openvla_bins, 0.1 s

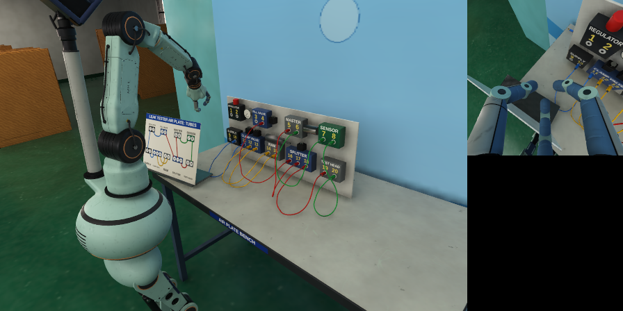R -165 -249 1502, 5 46 89, 78 53 -32, 30, tips 0 -23 147, 20 12 147, -20 12 147. Base. Camera 738, -7 -91 -41

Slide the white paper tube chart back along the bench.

128 128 128 128 128 128 54 128 128 128 128 128 128 128 128 128 128 131 128
